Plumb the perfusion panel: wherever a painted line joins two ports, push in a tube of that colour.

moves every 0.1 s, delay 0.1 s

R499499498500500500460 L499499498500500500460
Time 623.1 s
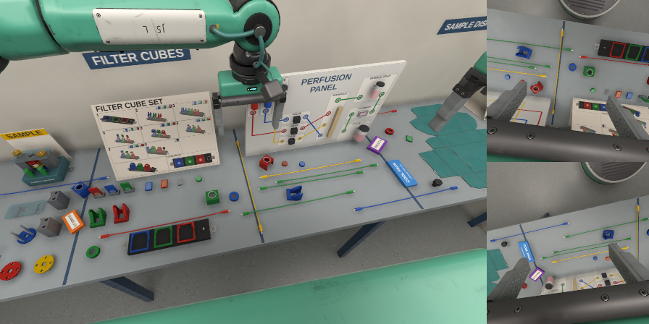C551 R600573328500600499401500483110e657554265 L501587343500600501402500482110e412526315

R498501498500501500460 L498501498500499500460
R495503499501502499460 L495503498501498500460
R491507499502503499460 L491506497501497501500
R486511500502505499460 L486510495501495502500
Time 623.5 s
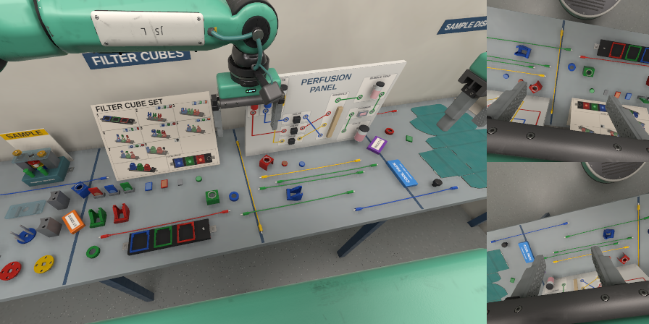C551 R598575329501600500401501486031e657555266 L499589342499600502402499479110e411526315

R483516500503508498480 L481514494502493503500
R479520501503509497500e496520518 L478517493503491503460
R477522501504510497500e494519519 L477518493503490504460
R476522501504510498500e493516519 L476518492502490504460
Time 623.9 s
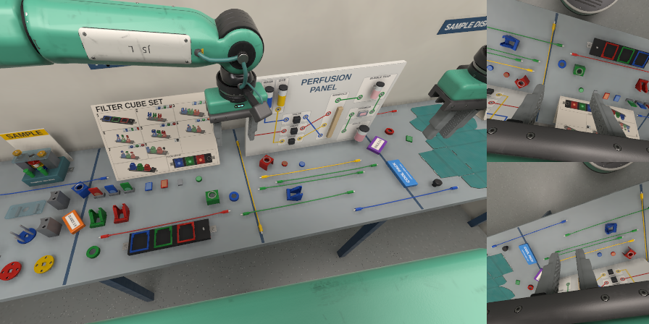C551 R590584329505600505400505500022e655563273 L490596340493600505406495466032e406527313

R476522500504510498500e493515519 L476519492502490504479
R476521500504510498500e492513520 L476519492503490503500
R477521501504510497500e492514521 L477518493503490503500
R477522501504509497500e491511521 L477518493502490504500
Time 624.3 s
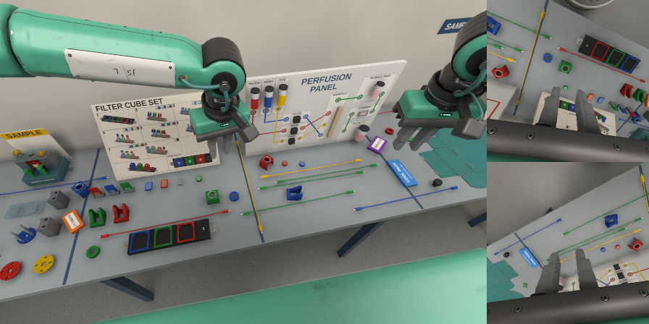C551 R580594330510599509402508515022e652568281 L481604337487599507412492452022e400527312

R477522501504509498500e490509521 L477519492502490504500
R477521501504510498500e489504522 L476518492503490504500
R478520500503510498500e488505523 L477517492503490503500
R479519500503509498500e486506523 L479516493502491503500
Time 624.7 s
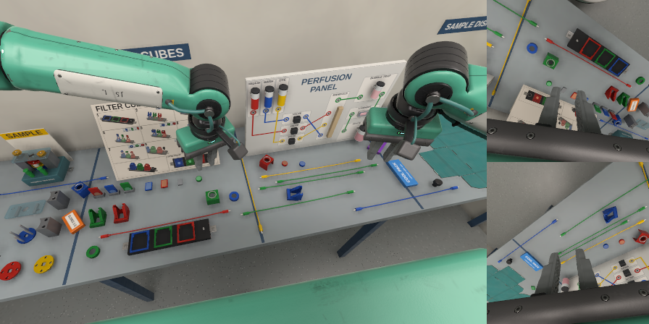C551 R573602331514598512405510528022e648571290 L472611335482598508420490441022e396529310

R482516500503507498500e488505520 L482514494501493503500
R486512500503505499500e490500515 L486510495502494502500
R490509499502504499500e494499511 L490507496501496502500
R493506499501503499500e494503509 L493505497501497501500
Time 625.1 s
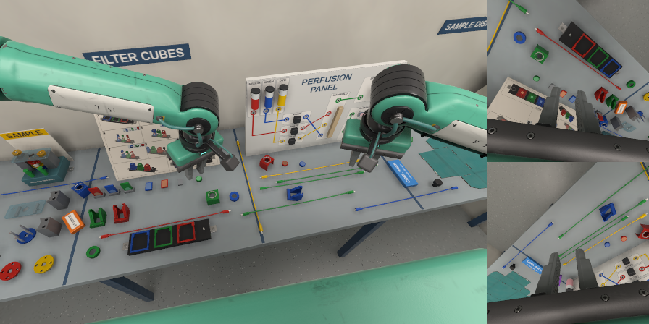C551 R567608331518597515408512537022e644571297 L466617333477597508426488434022e394530310

R495504499501502500500e495502506 L495504497501498501500
R495503499501502500500e497501505 L495503497501498501500
R495502499e497500505 L495502497
R495502499501501499500e497498506 L495502498500498500500
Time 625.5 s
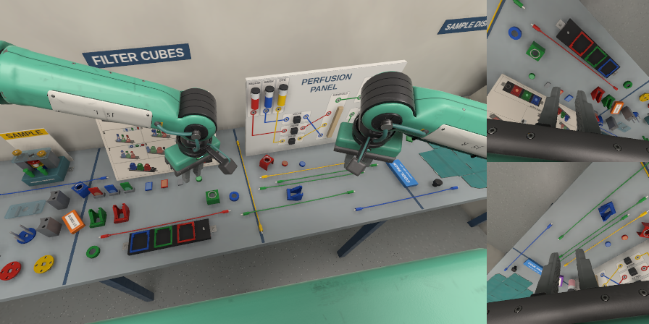C551 R565610331519597515409512539022e642572299 L465618332476597509428488432022e393531309

R494504499501502499500e496500507 L493504497500498501500
R492506499501503499500e492504510 L492506497501497501500
R489509500501505499500e491505513 L489508496501496501500
R486512500502506499500e488503516 L486510495502494502500
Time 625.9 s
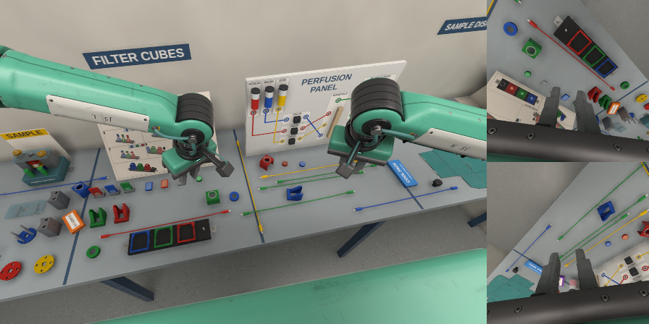C551 R561614332521597515411512545022e640572303 L461621331474596508432488428022e392532309

R483516500503507498500e485500520 L483513494502493503500
R480518500504508498500e480498524 L480515493502491503500
R478520500504509498500e476496527 L477518492502490503500
R476521500504510498500e473495529 L476519492503490504500
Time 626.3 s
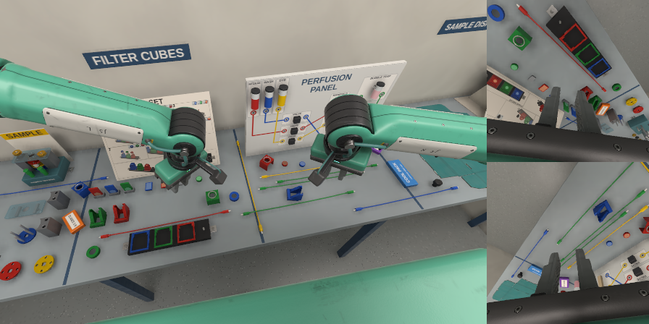C551 R555621332526595517417513554022e632572312 L454627329470595507441487420022e389534308

R476522500504510497500e470495530 L476519492503490504500
R475524500504510497500e468496530 L475520491503490504500
R475524500504511498500e464494529 L474520491503489504500
R474525500504512498500e461492529 L474521491503488504500
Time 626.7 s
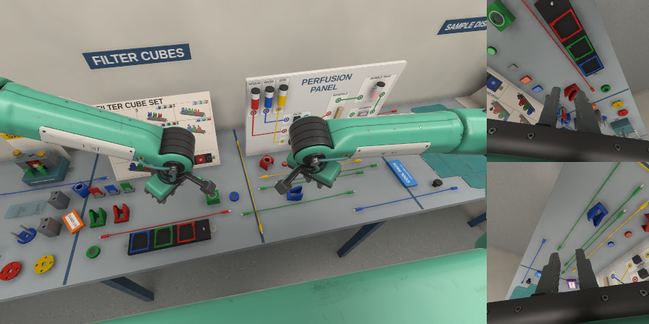C551 R543633332533593518429512569022e619569324 L442637326462592506457488411022e385539307

R475523500504511498500e461494526 L475520491503489504500
R478520500504509498500e464497521 L478517492503491504500
R484515500503507498500e474499515 L484513494502493503500
R490510499502505499500e482501509 L490509495501495501500
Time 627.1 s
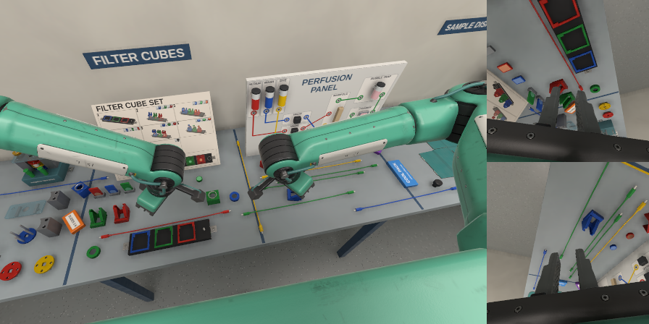C551 R536641333539590518439511578022e604568333 L434645323457590504469489406022e383543306

R495505499 L494504497501497501500
R498501499
L500499499500500500500
L501499499
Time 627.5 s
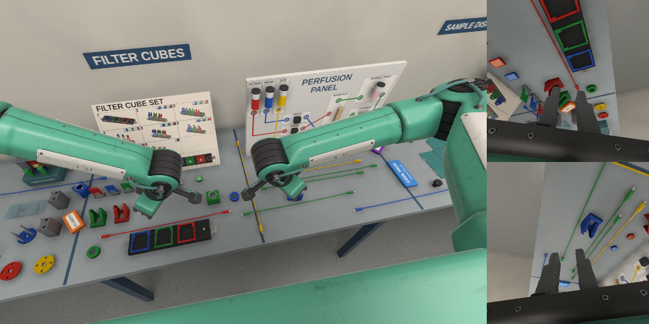C551 R535642333539590518439511579022e602568335 L433645323457590504471490405022e382544305

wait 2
R500499498
L500499498
R500499498
hold
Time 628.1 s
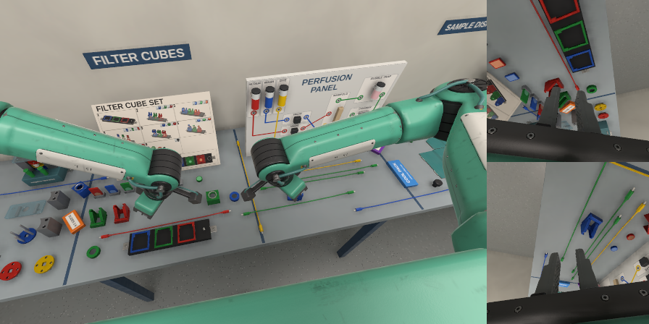C551 R535642333539590517439511579022e602568334 L433645322457590504470490405022e381544305

hold
L500499499
B500497500
B501490501
R501499499 B502480502
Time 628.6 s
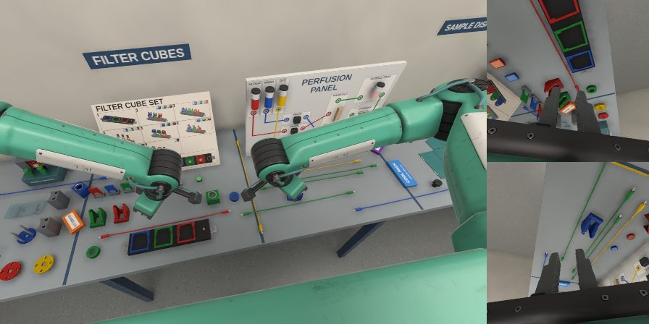C551 R535641333539590518439511579022e603568334 L434645323457590504470490405022e382544306

B504470502
B505460502
B505451503
B506444504
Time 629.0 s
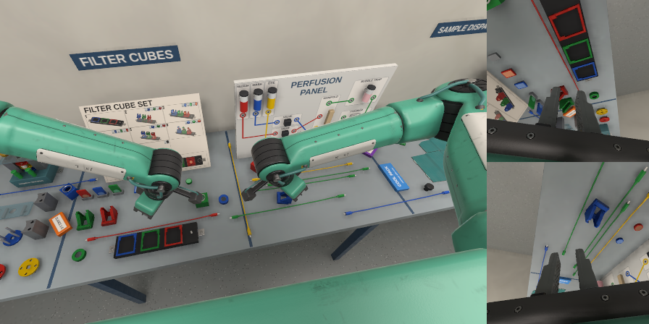C551 R535642333539590517439511579022e600568333 L434645322457590504470490405022e380544305

B507439504
B508435504
B507432505
B508430505
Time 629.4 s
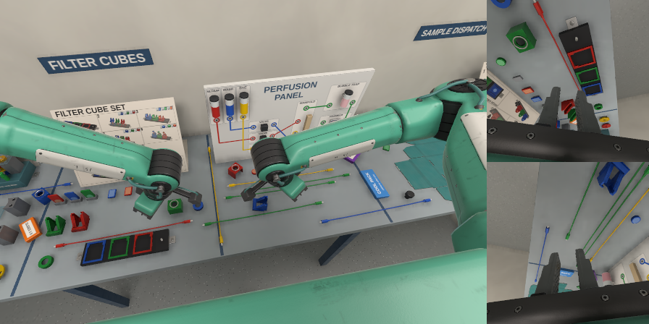C551 R535642332539590517439511579022e599568333 L433645322457590504470490405022e378544304

B508430504
B508432504
B507436504
B506441504
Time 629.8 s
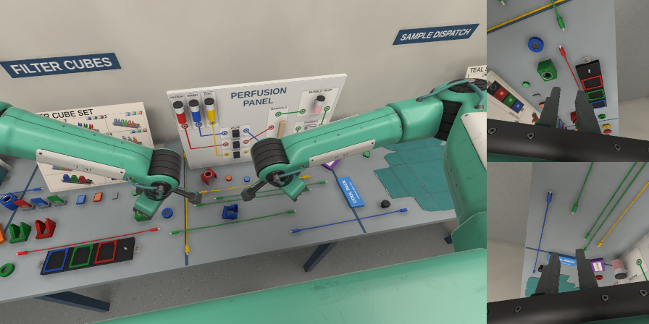C551 R534642332539591517439511579022e601568334 L433645322457590503470489405022e381544305

B506447504
B505454503
B504463502
B503473502
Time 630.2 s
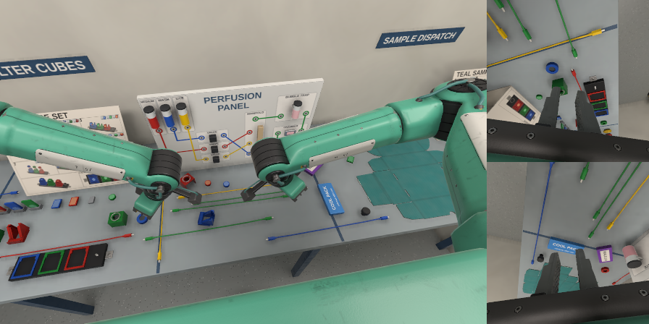C551 R534642332539591517439511579022e599568334 L432645322457590503470489405022e379544304

B502483501
hold
hold
hold
